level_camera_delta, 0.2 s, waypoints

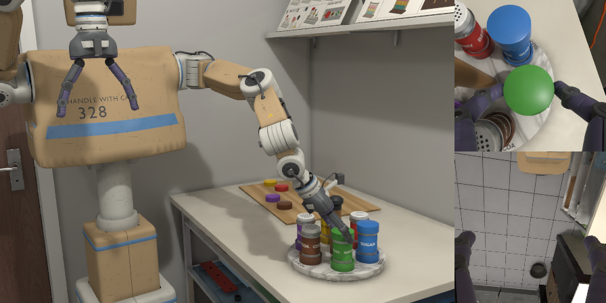R -264 100 961, 0 100 0, 88 0 48, 126, tips 0 -74 146, 0 74 147. L 266 458 1116, 55 82 14, 24 0 -97, 53, tips 0 34 145, 0 -36 146. Base. Camera 568, -1 21 98, 100 4 0

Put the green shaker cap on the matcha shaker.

R500499501500500500500 L500498500500500500519t500513500i500489501 B500500500
